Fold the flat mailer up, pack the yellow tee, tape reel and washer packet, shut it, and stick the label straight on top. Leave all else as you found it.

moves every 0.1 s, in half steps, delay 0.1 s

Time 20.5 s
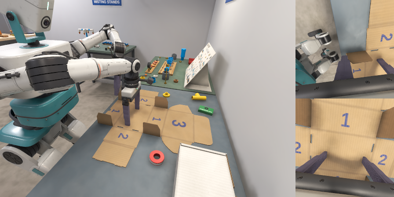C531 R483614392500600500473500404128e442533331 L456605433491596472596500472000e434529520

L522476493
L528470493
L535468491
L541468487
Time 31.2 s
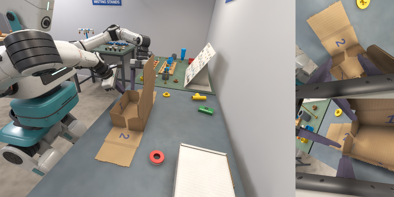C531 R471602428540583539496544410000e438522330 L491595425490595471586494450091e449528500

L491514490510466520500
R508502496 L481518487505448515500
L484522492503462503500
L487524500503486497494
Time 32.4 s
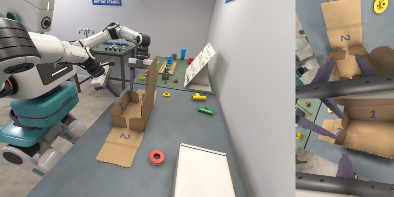C531 R460595410534589531490536407000e428515315 L489594422492595470597500477075e448525500

R480484395485502518500e459502430
R485490393486502516500
R489494390486504514500
R489496390486504514500
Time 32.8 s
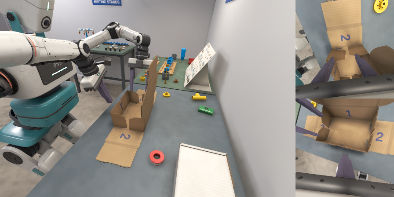C531 R456592387524595521485525404000e419517300 L489594422492595470597501477075e448525500

R489496390486502516500e452516445
R490496390486502516500e453514453
R508500395486502514500
R528506399487502512500
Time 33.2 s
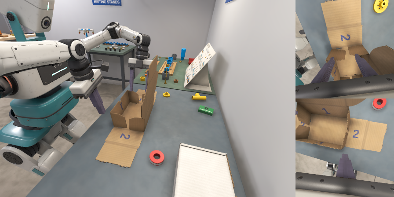C531 R454591364515598512481515403000e409522288 L489594422492595470597501477075e448525500

R545512405487502512500
R556514408488502510500
R562514410490502509500e506510500
R562514410490502509500
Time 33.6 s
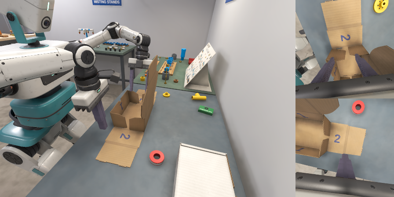C531 R464593343506600504479505402000e408526286 L489594422492595470597501477075e448525500

R564514410488502509500
R561520413488502509500
R548548430494502506500
R534572453
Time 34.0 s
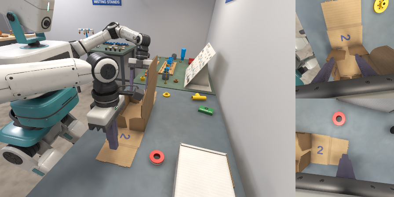C531 R476597324499600498477498403000e413530288 L489594422492595470597501477075e448525500

R518554474
hold
R502502501
R502502501498500499500
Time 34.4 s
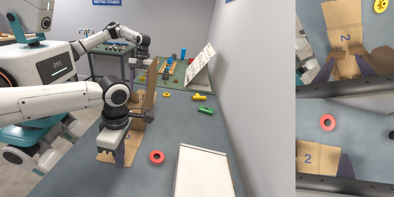C531 R479606320499600497477497403000e414533287 L489594422492595470597501477075e448525500

hold
R502500501 L499526504503500499488
L504526501
L508526501
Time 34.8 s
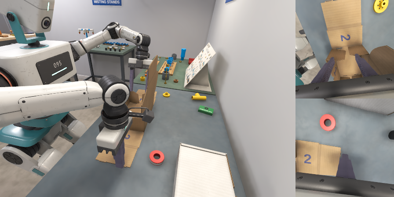C531 R479606320499600497477497403000e414533287 L489594422492595470597501477075e448525500

hold
hold
hold
hold
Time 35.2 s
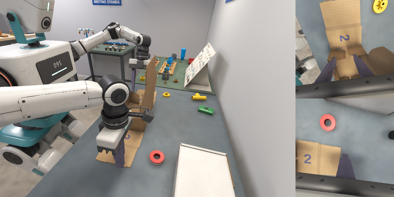C531 R479606320499600497477497403000e414533287 L490594421493595470597500477062e448525500

hold
R508530501e507502505
R515556501
R513546500
R506522502
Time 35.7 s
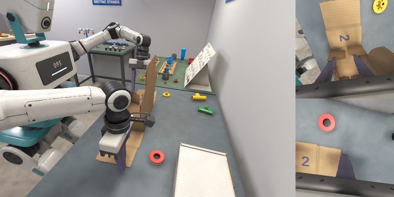C531 R481613320499600497477496403000e416535288 L490594421493595470597500477062e448525500

R504506508
R502502511
R502494511
R503484510
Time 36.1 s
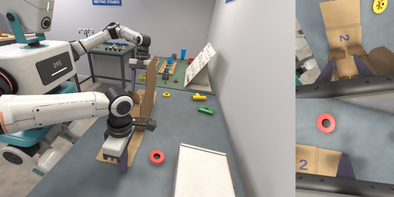C531 R481614320499600496477496403000e417535289 L490594421493595470597500477062e448525500

R502472511
R503464514
R505462521
R506462525
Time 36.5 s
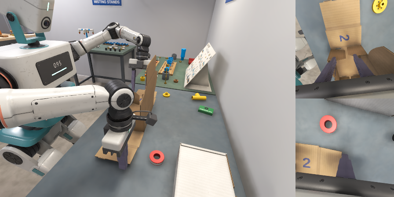C531 R482608321499600496477495403000e417532290 L490594421493595470597500477062e448525500

R508464531
R509466535
R509470539
R510478538507498498500
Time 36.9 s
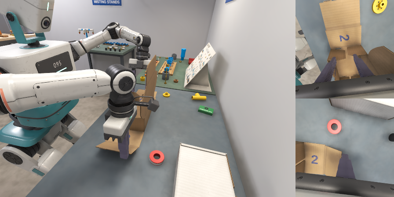C531 R483599326499600495477495403000e419529293 L490594421493595470597500477062e448525500

R506502524524498494500
R502526511544498490500e457534448
R505540523560500487500e448556439
R509538541567500486500
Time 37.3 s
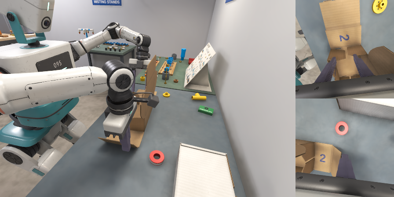C531 R484600330504599517478517404000e412535285 L490594422493595470597500477062e448525500

R512534551562500488500
R511530546550500490500
R510526538532500493500
R506532532518500496510 L492518497
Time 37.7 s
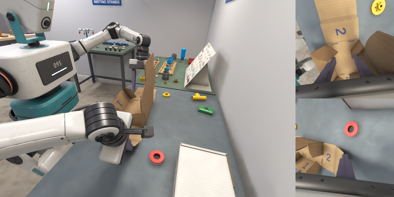C531 R485605338513583555482556419000e406547279 L491595422495596471597499478063e448526500

R506502519509502493509
R504470512505502487528
R505458515507500481500
R508462518514498479538
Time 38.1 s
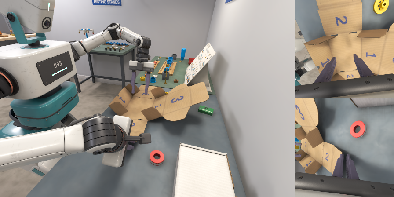C531 R487604343519578560486562423008e403548277 L490597422493596471597500477063e448526500

R510470527523496478500
R512476532526496480500
R508486520517498487500
R502496507
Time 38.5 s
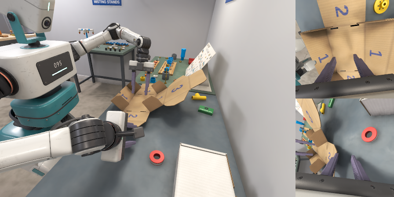C531 R489598348528564571497575434046e399552275 L490597422493596471597500477063e448526500

hold
hold
hold
hold
R506490524508498494500e504500501
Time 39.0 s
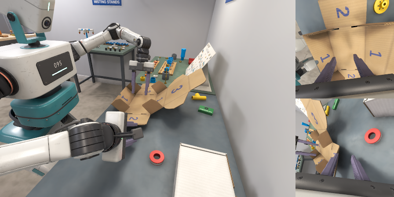C531 R489598349528563572498576434046e399552275 L490597422493596471597500477063e448526500

R515482548515496488500e509506503
R517484559514496486500e516508508
R515492559508498488500e516506508
R504500559504498489500
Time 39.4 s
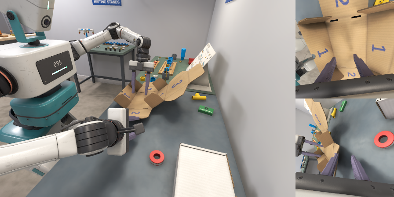C531 R492595359531555578506581441046e402553276 L490597422493596471597500477063e449526500

R494510557495500490500
R492516540469508491500
R496512522445516493500
R500506511437522492500
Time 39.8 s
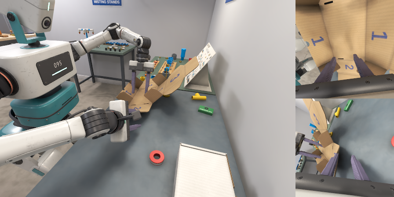C531 R491597369538563568508571430046e406544279 L490597422493596471597500477063e448526499

R503514503435524492500
R506522500435528492500e564410582
R510528497428536489500e589438608
R512526496421542484496e614478639
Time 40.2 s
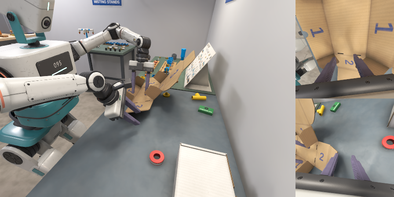C531 R492599370551582524494532405046e420525296 L490597422493596471597500477063e448526499

R511522498438534471500e595510619
R512520496467516456476
R507518486487504459500
R502512482495500473485
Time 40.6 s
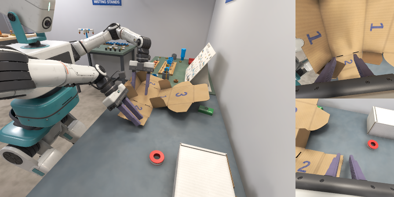C531 R494604369570569483477499403022e434528313 L490597422493596471597500477063e448526499

R497508484497500486500
R496506488
R499504491
R499506496
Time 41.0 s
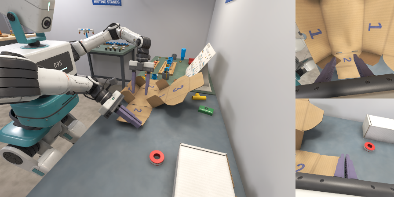C531 R493605366577561482477500403005e434529312 L490597422493596471597500477063e448526500

hold
hold
hold
R494492468503500516500 L513510534512502496506
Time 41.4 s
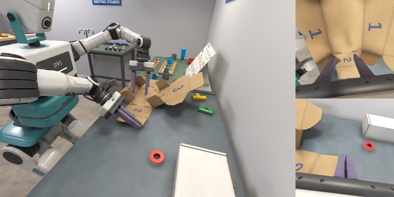C531 R493606366577562482477500403005e434530312 L490597422493596471597500477063e448526500

R486484438507502532500 L526520569522504493511
R483480428510502538500 L531522579525504494500
R483482430507500539505 L533524580525502494517
R483482430507500539505 L533526580526504492500
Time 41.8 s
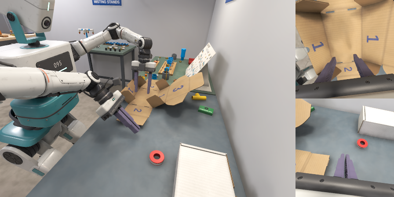C531 R491603353561578485477499403005e421526296 L496601436496599486597500475063e448526500

R483482430507502539495 L531528579524504494500e499494497
R483496430507502539500 L526540571516502497500e497506509
R483512430507500539500 L519550560
R481522427507500541500 L510546538
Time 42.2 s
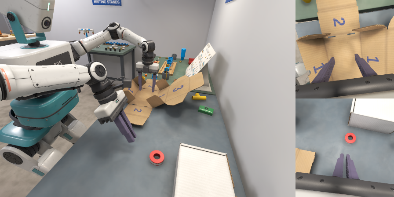C531 R487601338535593490476498403009e413527289 L502609452499600500596501472080e448528502

R481520427507500541500 L504530512
R481520427507500539500 L501514498
R482518432506500536500e513512505 L498506493
R490512458503500522500 L495506485
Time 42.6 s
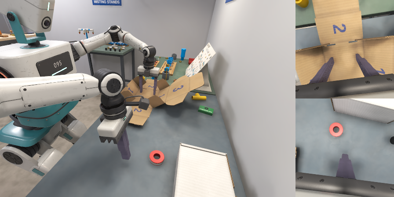C531 R483605322506600496477498403000e414531288 L503614455500600500596500473080e448529503

R497504486499500508500 L492506476500498500500
L489506464
L489506454
R502500501 L485506441
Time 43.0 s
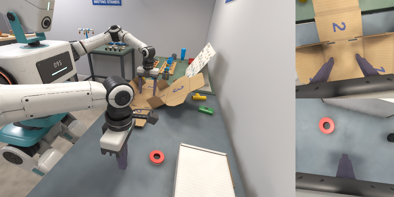C531 R482606318499600497477497403000e415532288 L502614450500600501596500473080e450529499

L481506434
L481506429498498499500e516492457
L480506425e515490452
L481506423498498499500
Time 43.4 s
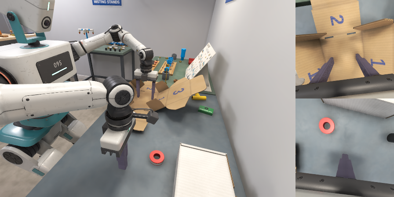C531 R482606318499600496477496403000e415532288 L498614436500600501597500474080e453527490

L481506423
L482506426498498499500
L483506428
L484506437500498500500
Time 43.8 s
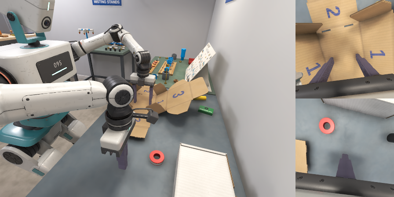C531 R482606318499600496477496403000e415531288 L494614420500600500597500475080e456527479

L486506444
L490506458498498499500
L492506469
L497506480
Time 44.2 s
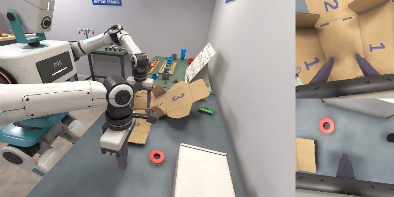C531 R482606318499600496477496403000e415531288 L492614410500600501597500476080e457527472

L498508489
L500514494
L499522497
L501524498
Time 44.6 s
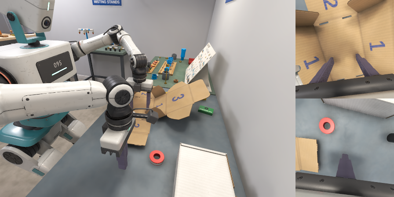C531 R482606318499600496477496403000e415531288 L491614408500600500597500476080e457527471

hold
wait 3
R504504499
hold
hold
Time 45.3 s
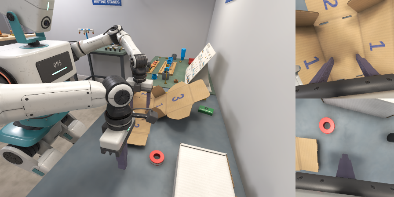C531 R482606318499600496477496403000e415532289 L491614408500600500597500476080e457527471

hold
R530508534500494500500
R558518570500488500500
R561524586500486500500
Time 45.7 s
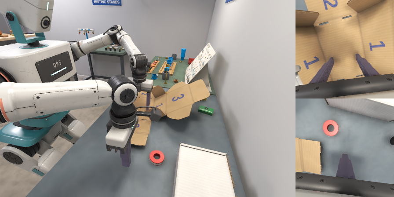C531 R488608326499600496481496402000e422532294 L491614408500600500597500476080e457527471

R548524581500490500500
R528516559
R512502532
R507482517e500484511
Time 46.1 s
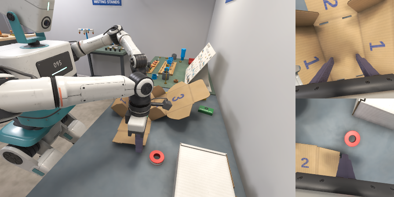C531 R494610339499600496486496401000e431534304 L491614408500600500597500476080e457527471

R505464517
R506456525
R507458532
R508464537
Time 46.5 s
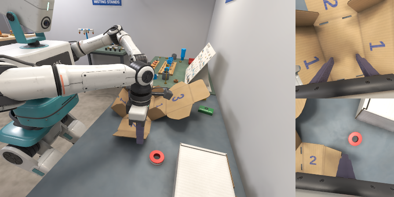C531 R495601344499600496486496401000e431529308 L491614408500600500597500476080e457527471

R507470539504498499500
R509480541525498496500
R510490544547500493500
R509504546560500492500
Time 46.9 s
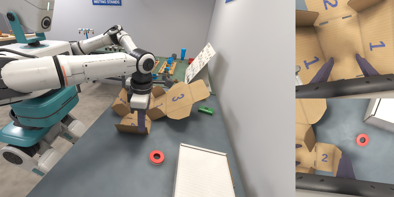C531 R496596352502599513487513402000e430530306 L491614408500600500597500476080e457527471

R507514545565500491500e467558431
R505532527560500492500e465566437 Le501502496
R504550508549500494500
R503558499531500496500
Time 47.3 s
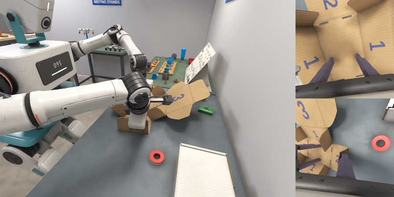C531 R497602359508584553489554417000e423544292 L491614408500600500597500476080e457527471

R503548503516500497500
R504512512508500494500
R505476521506500489500
R506456530510500484500
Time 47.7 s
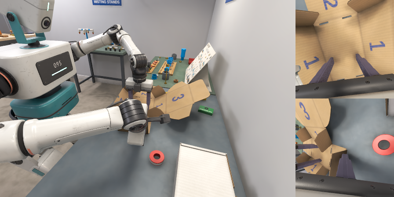C531 R497605360512578561492562422000e421549289 L491614408500600500597500476080e457527471

R506450536516498480500
R508454543522496480500
R510458550528496482500
R509468557524496487500e502514501
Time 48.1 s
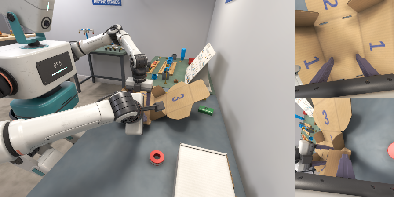C531 R499594370522565572503574432000e418551286 L491614408500600500597500476080e457527471

R510476555516496491500e508504507
R508488537506498494500
hold
hold
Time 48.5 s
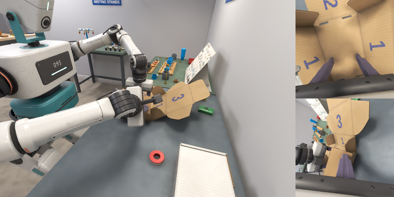C531 R500590377524559577508578438000e419551287 L491614408500600500597500476080e457526471

hold
R496490475
R488470449
R484458439
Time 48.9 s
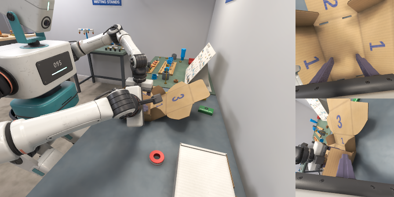C531 R498586372524559577508578438000e416551285 L491614408500600500597500476080e457526471

R484458439 L501516498
R485458441 L505478504
R486460450497500501524 L512434515498500499508
R482470498480500508500 L526406533494500500500
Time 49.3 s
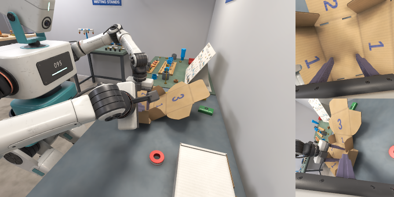C531 R495577360524560577508577437000e409548280 L492607409500600500597500476080e456524473

R480480550460502516540e539428539 L536410547487502500518
R483490577451506519537e556412563 L546424557483502500500
R484490575452506517539e560412581 L550432562480502501506
R483492572452504517500 L554442564478504501500
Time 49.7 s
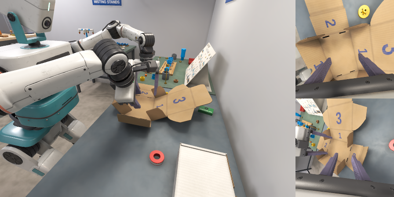C531 R490573373517583553498554416070e420531293 L501589420499599488597498475104e452522485

R484500575454504515523 L556460569478504501500
R493518578461504514500 L558482576480504501500
R502538577466504513520 L558506576483502500500
R505548580468504512500 L541548553487502500500e501532528
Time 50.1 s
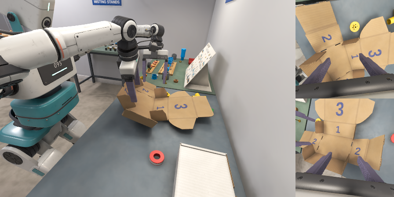C531 R489577389508597523490524403112e433520319 L514584436498596473596494473104e452528494

R503550580469504510515 L518576526
R503552573471502509500 L504554506
R504560565476502506500 L500518500
R501576545488500504500
